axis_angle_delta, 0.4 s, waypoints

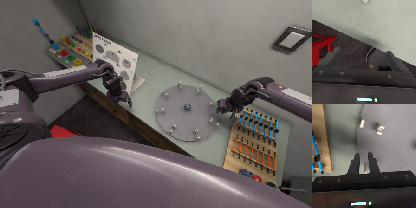R 531 -274 849, 15 1 -99, -5 100 0, 20. L 435 333 829, 0 0 -100, 0 -100 0, 110. Base. Camera 121 18 1484, 49 13 -86, 26 -96 0

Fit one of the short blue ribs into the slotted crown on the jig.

right position: -0.2 -11.7 -0.3; rotation: -0.03 -0.37 -0.93 14.2
left position: 0.0 0.0 0.0
base: 0.0 0.0 0.0
